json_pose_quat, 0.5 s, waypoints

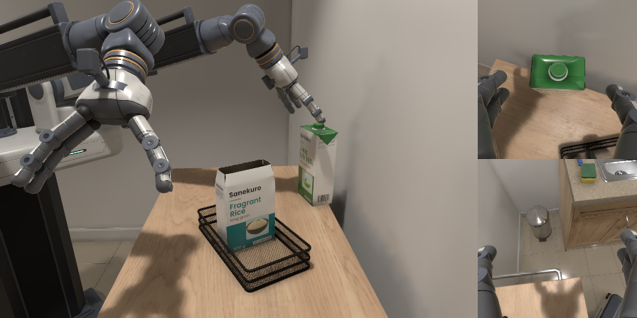R 729 -22 1141, 47 -57 -67, -76 -65 1, 126, tips 0 -82 142, 12 80 143, -12 80 143. L 646 519 1120, 28 51 -81, 87 -48 0, 118, tips 0 68 146, 12 -67 147, -12 -67 147. Camera 1092 -143 1292, -67 65 -35, 70 71 -3
{"right": {"position": [0.729, -0.022, 1.141], "rotation": [0.174, 0.832, -0.381, 0.364], "gripper": 0.126, "thumb": [0.000, -0.082, 0.142], "index": [0.012, 0.080, 0.143], "middle": [-0.012, 0.080, 0.143]}, "left": {"position": [0.646, 0.519, 1.120], "rotation": [0.158, -0.820, -0.482, -0.265], "gripper": 0.118, "thumb": [0.000, 0.068, 0.146], "index": [0.012, -0.067, 0.147], "middle": [-0.012, -0.067, 0.147]}}

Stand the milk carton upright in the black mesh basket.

{"right": {"position": [0.729, -0.023, 1.141], "rotation": [0.173, 0.832, -0.380, 0.366], "index": [0.012, 0.080, 0.144]}, "left": {"position": [0.660, 0.540, 1.063], "gripper": 0.101, "thumb": [0.000, 0.055, 0.148], "index": [0.012, -0.057, 0.148], "middle": [-0.012, -0.057, 0.148]}}
